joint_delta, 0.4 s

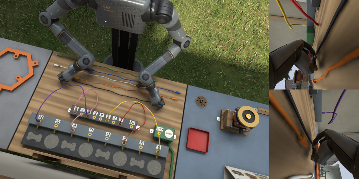R joints 11 52 -67 115 -27 -106 67, 413 -306 17, -1 -76 -65, 96 -19 20, 1, tips 16 34 107, 25 57 109, 6 44 68, -13 40 60. L joints -12 39 -36 110 -43 -84 50, 430 366 14, 0 75 -66, -96 -19 -21, 1, tips 16 -34 106, 25 -58 109, 6 -44 69, -13 -40 61. Torso joints 722. Base. Camera 877 175 1236, -38 0 -92, -22 97 9

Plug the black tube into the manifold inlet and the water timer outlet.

R398537522622429465477499t502506498i499492495m500500496r500501497 L398547504613470473516499t503494498i500508496m500500495r500499496
